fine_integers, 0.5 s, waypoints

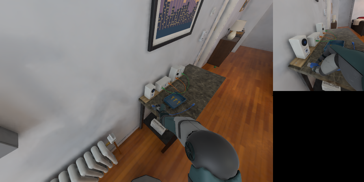R 241 662 99, -34 66 -67, 89 45 0, 3, tips 17 34 124, 16 60 125, 7 45 63. Base. Head 75 45. Camera -39 252 769, 18 68 -71, 97 -26 0
24093,66190,9905,-12384,-20213,-5501,331,1658,3395,12429,1562,5961,12524,685,4491,6259,0,0,0,13079,7866

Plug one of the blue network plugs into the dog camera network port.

28322,70121,8858,-12318,-20225,-5465,16,1761,4749,11979,1814,4496,11971,681,4498,6259,0,0,0,13026,7852
